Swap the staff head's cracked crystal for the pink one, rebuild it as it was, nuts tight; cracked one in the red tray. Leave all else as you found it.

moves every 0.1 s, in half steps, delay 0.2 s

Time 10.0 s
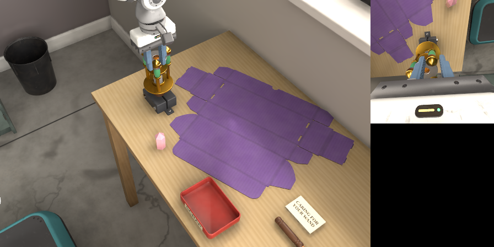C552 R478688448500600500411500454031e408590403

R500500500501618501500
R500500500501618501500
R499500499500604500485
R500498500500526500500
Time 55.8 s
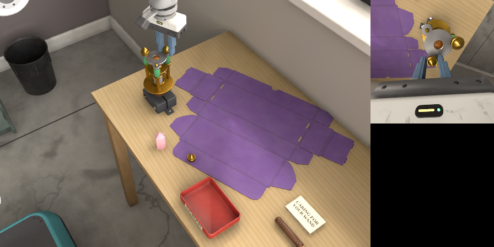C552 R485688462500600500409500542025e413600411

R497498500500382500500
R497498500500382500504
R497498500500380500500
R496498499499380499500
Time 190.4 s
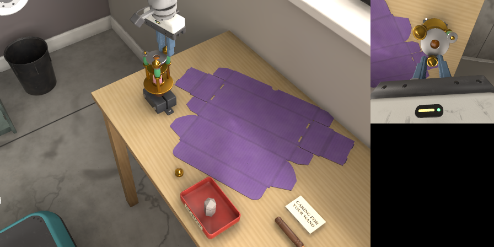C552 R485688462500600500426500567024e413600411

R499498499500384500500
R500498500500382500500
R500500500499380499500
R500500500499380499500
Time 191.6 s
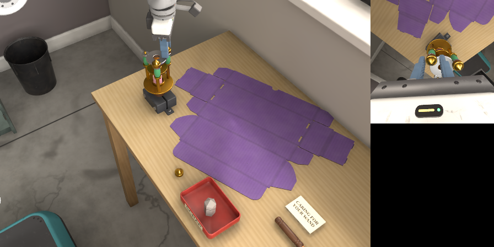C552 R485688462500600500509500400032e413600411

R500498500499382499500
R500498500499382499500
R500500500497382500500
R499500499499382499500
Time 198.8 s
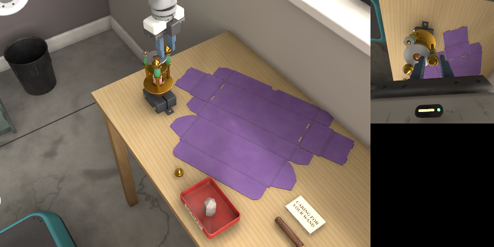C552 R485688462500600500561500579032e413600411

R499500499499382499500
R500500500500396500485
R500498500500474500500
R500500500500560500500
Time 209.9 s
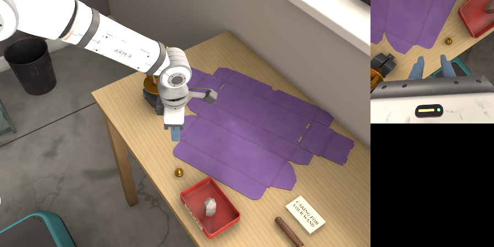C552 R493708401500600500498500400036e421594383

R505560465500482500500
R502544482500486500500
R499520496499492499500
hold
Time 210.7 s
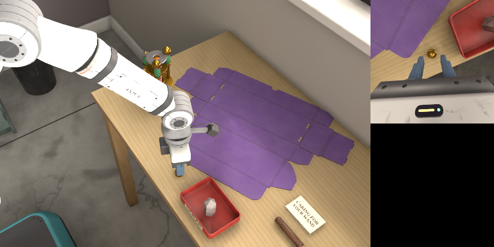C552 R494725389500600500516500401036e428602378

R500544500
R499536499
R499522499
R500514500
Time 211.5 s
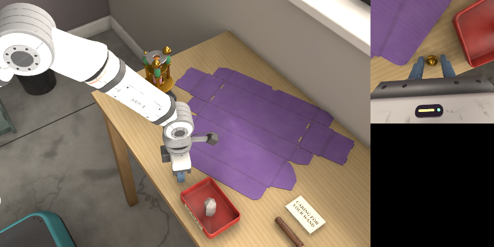C552 R494735389500600500516500401036e432608379

hold
hold
hold
hold
hold
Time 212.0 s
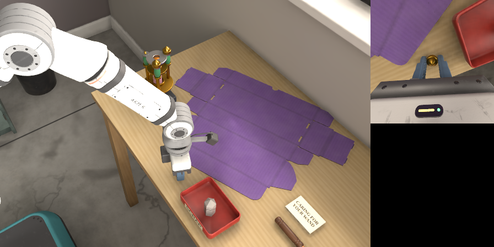C552 R494735389500600500517500401024e432608379

hold
R500498500500500500504
hold
hold
R500500500
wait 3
R500480500500464500500
R500458503500428500500
R497428511500410500500
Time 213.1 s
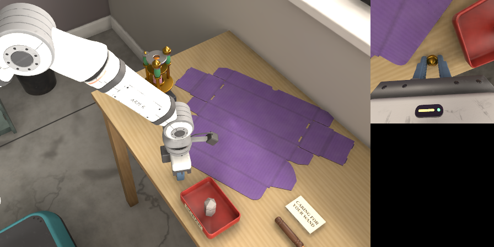C552 R494735389500600499519500402024e432608379

R491410523500410500500
R485398539500408500500
R479400553499408501500
R477406565499408501500
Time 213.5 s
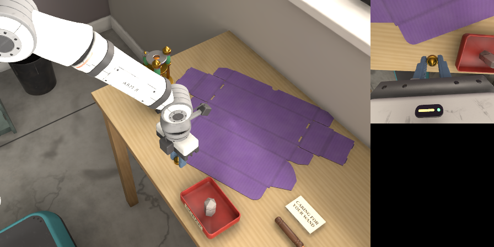C552 R493720392500600500572500431024e427600379

R475412572500408500500
R473418579500408500500
R471424584500408500500
R469432589500408500500
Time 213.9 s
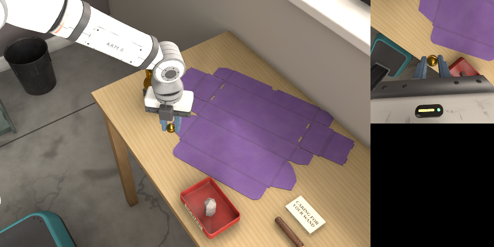C552 R489701406500600500599500490024e416590384

R468436593500408500500
R468440596500408500500
R466446600500410500500
R465452601500410500500
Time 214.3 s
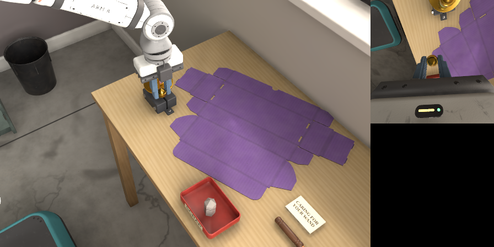C552 R482687424500600500585500552024e408585390

R463458603500408500500
R465472604500408500500
R465488601500408500500
R471514584500408500500
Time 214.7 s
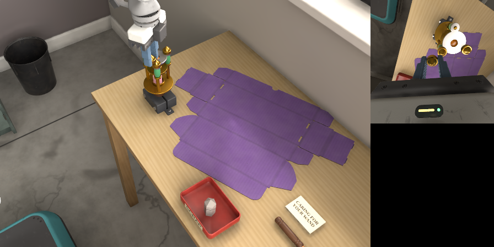C552 R475677445500600500536500593024e403584398

R478534561500412500500
R490542532500426500500
R497538511500446500500
R500522500501470501500
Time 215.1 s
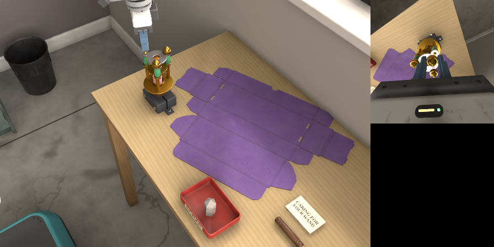C552 R470682461500600499469501595024e402588408

hold
R499500499500498500500
hold
hold
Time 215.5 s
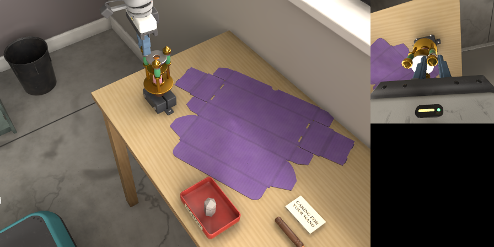C552 R470685461500600500457500590024e403589408

R500502500
R500506500
R500510500
R500510500
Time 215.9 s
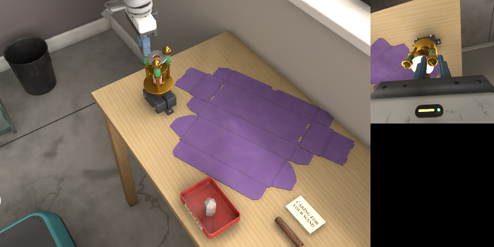C552 R470686461500600500457500590024e403589408

R500506500
R499502499
hold
hold
R499502499500546500500
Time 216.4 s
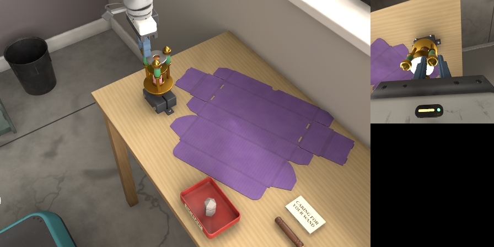C552 R470687461500600500457500590024e404590409

R499502499500592500500
R499502499500618500500
R500502497501620501500
R500502497501620501500
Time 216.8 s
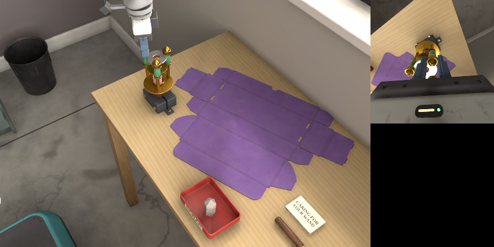C552 R470687461500600500495500600024e404590409

R500502497500620500500
R500502497500620500500
R500502497501620501500
R500502497501620501500
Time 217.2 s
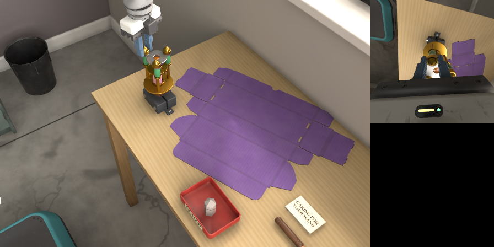C552 R470687461500600500578500563024e404590409

R500502497500620500500
R500502497500620500500
R500502497501620501500
R499502496501620501500
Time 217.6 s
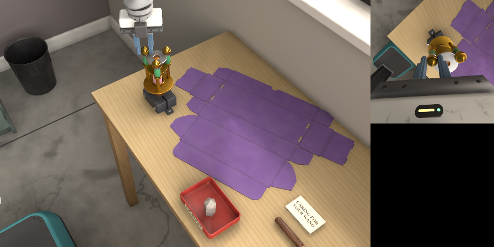C552 R470687461500600500600500495024e404590409

R499502496501620501500
R499502496501620501500
R497502497501620501500
R497502497501618501500
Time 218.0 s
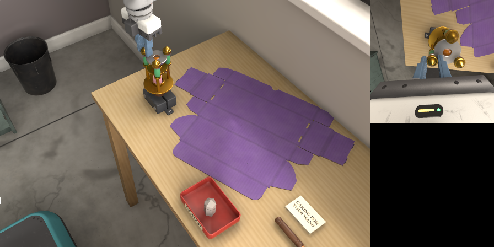C552 R470687461501600500563500422024e404590409

R497502497501620501500
R497502497501620501500
R497502497501620501500
R499502499501620501500
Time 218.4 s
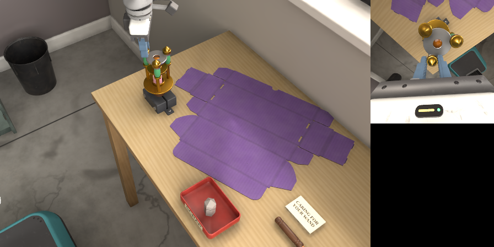C552 R470687461501600500475500403024e403590409

R499502499501620501500
R499502499501620501500
R499502499503620500500
R499502499503620500500
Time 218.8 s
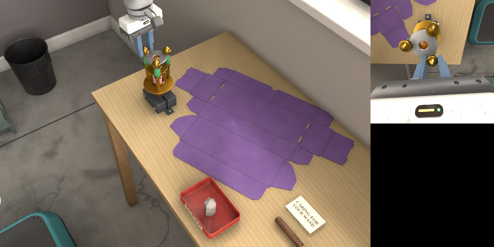C552 R470687461500600499411500454024e404590409

R499502499503618500500
R499502499501620501500
R499502499501612501500
R499502499500574500500
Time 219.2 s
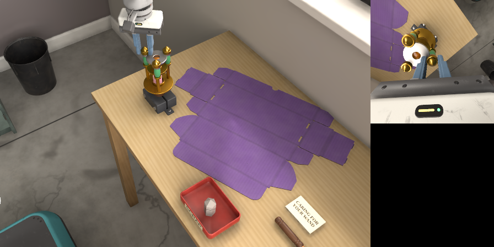C552 R470687461500600500406500534024e404590409

hold
R499502499500506500500
hold
R500500500
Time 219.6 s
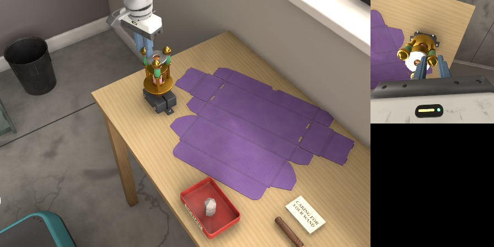C552 R470687461500600500422500562024e404590409

hold
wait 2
R500500500500454500515
R499500499500408500508
R499500499500384500500
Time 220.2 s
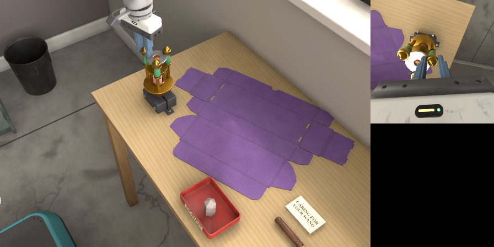C552 R470687461500600500421500561024e404590409

R500500500500382500500
R500500500499380499500
R500500500499380499500
R500498500500382500500
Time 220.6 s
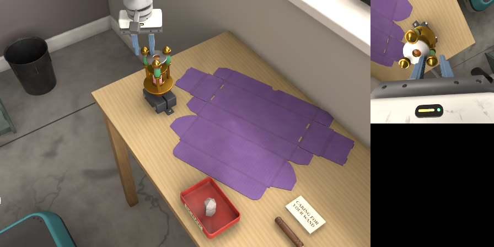C552 R470687461500600500401500486032e404590409

R500498500499382501500
R500500500499382499500
R500500500499382499500
R499498499500382500500
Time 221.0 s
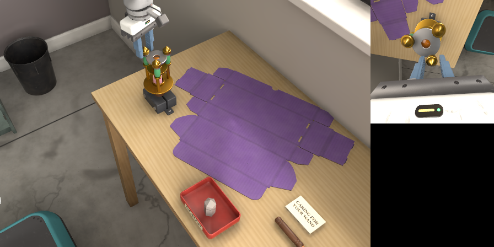C552 R470687461500600500445500417032e404590409

R499500499499382501500
R500500500500382500500
R500500500499382499500
R501500499499382499500
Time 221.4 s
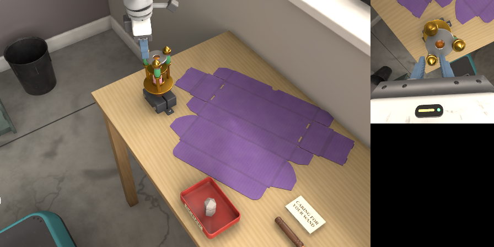C552 R470687461500600500524500403032e404590409

R500500500499382499500
R500500500500382500500
R499498499500382500500
R499498499500382500500
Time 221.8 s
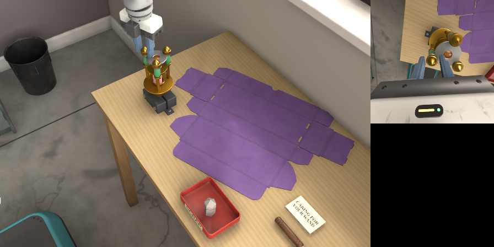C552 R470688461500600500588500453032e404590409

R500500500499382499500
R500500500499380499500
R500500500499380499500
R500498500500382500500
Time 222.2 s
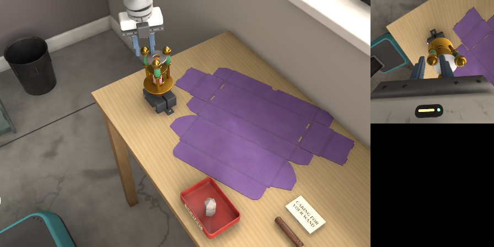C552 R470687461500600500594500533032e404590408

R500500500500382500500
R500500500499382499500
R500500500499382499500
R500498500500382500500
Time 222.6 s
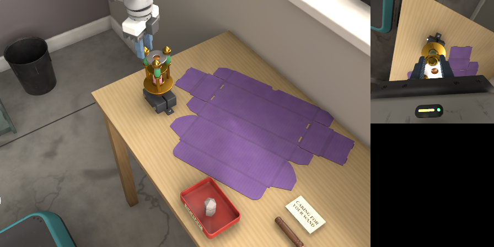C552 R470687461500600500538500592032e404590409

R500500500500398500485
R500500500500474500500
R497498500500558500500
R500498500500608500500
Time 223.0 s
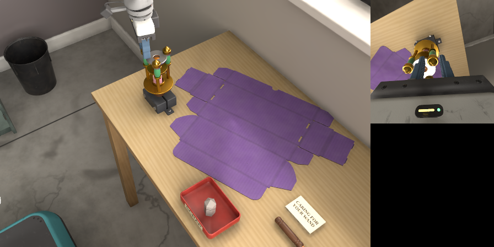C552 R470688461500600500466500594031e404590409

R500498497500620500500
R500498497500620500500
R500498497503618500500
R500498497501618499504
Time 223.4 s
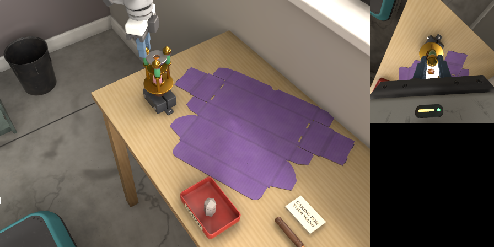C552 R470687461500600499537501593024e404590409

R500498497500620500500
R500498497500620500500
R500500497501620501500
R499498496501618501500
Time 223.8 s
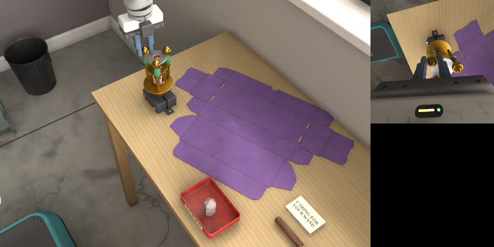C552 R470688461500600500594500535024e404590409

R499498496500618500500
R499498496500618500500
R499498496501620501500
R499500496501620501500
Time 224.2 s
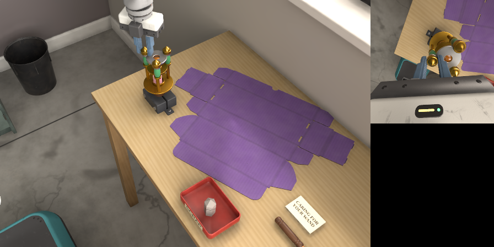C552 R470688461500600500589500455024e404590409

R497500497501620501500
R497498497501618501500
R497498497501618501500
R497498497501618501500
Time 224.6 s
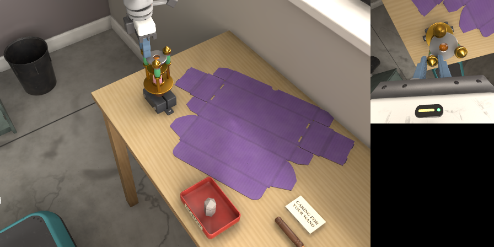C552 R470688461501600500526500403024e404590409

R497498497501620501500
R497498497501620501500
R499498499503620500500
R499498499503618500500
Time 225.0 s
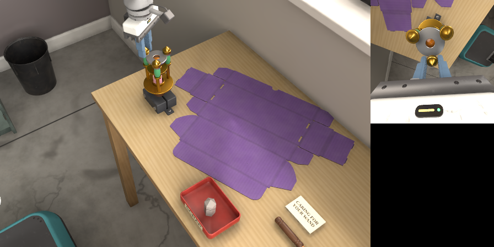C552 R470688461500600499446499416024e404590409

R499498499503618500500
R499498499501618501500
R499498499501618501500
R499498499500618500500
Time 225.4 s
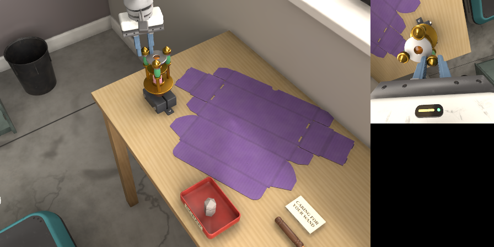C552 R470688461500600500401500483024e404590409

R499498499500612500500
R499498499500574500500
hold
hold
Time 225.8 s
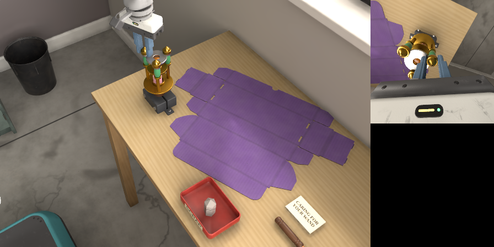C552 R470688461500600500419500558024e404590409

hold
R500498500500454500514
R500498500500408500508
R500498500500382500500
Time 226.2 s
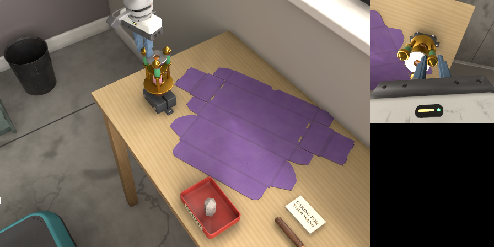C552 R470688461500600499421500561024e404590409

R499498499500382500500
R499500499500382500500
R500500500500382500500
R500500500499380499500
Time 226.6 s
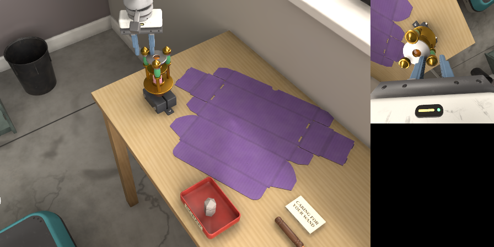C552 R470687461500600500403500475032e404590409

R500500500499382499500
R500500500500382500500
R500500500500382500500
R500500500500382500500
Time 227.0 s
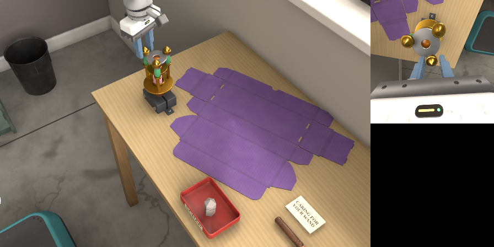C552 R470688461500600500453500412032e404590409

R499498499499382499500
R499500499499382499500
R500500500499382499500
R500500500499382501500
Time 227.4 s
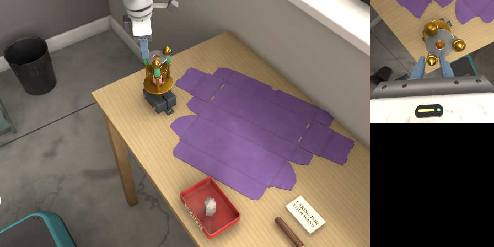C552 R470687461500600500524500403032e404590409

R500500500499380501500
R500500500499382499500
R500498500500382497500
R499498499500382500500
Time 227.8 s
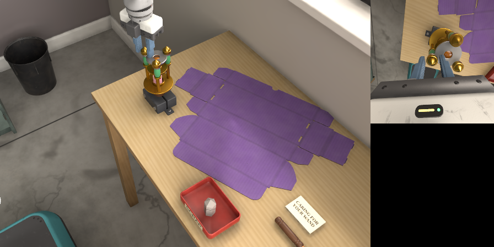C552 R470688461499600500588500453032e404590409

R499500499500382500500
R500500500499382499500
R500498500499382499500
R500498500499382499500
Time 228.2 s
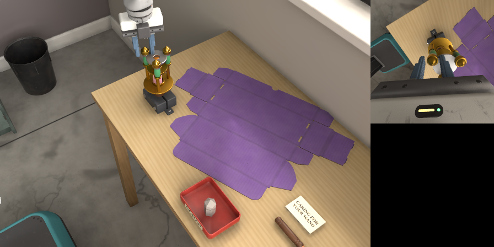C552 R470688461500600500594500533032e404590409

R500500500500382500500
R500500500500380500500
R500500500500380500500
R500500500499382499500
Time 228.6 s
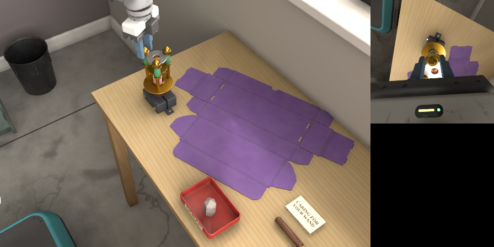C552 R470688461500600500539500592032e404590409

R500500500499398499485
R499498499500474500500
R500500500501560501500
R500500500500608500500
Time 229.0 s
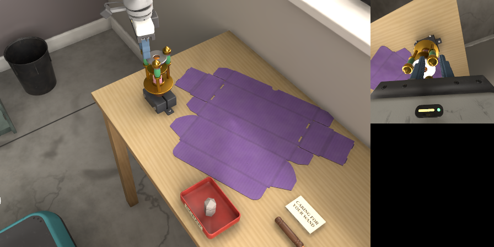C552 R470688461500600500466500594032e404590409

R500500500500618500500
R500498500500618500500
R500498497500618500500
R500498497501618501500
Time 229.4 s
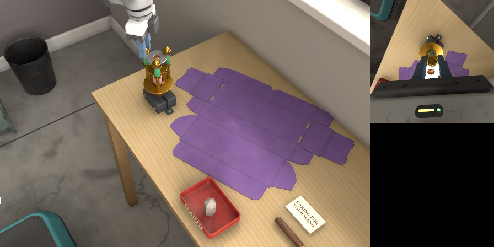C552 R470688461500600500546500589025e404590409

R500498497501618501500
R500498497500618500500
R500498497500618500500
R500498497500620500500
